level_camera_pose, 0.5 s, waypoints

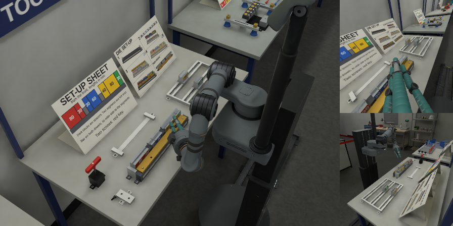R 28 1251 1109, -22 26 94, 82 -48 32, 23. Base. Camera 2295, 0 73 68, 100 0 0
R507813527478526594582452532023 B500500500

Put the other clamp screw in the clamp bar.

R507813526478525594582452532023 B500577500
